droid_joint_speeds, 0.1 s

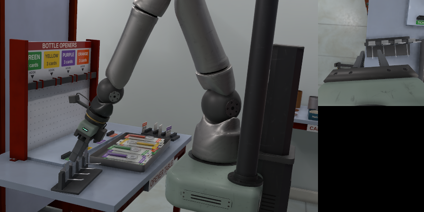R joints -48 21 -25 140 -23 -4 41, 427 153 896, 42 7 -91, 16 -99 0, 38. Torso joints 527. Base. Camera -152 1119 1279, 32 -93 -19, -94 -34 7

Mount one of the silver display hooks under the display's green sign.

[0.07, 0.11, 0.03, -0.08, 0.04, -0.02, 0.03, 0.66, 0.000, 0.000, 0.000, 0.00]
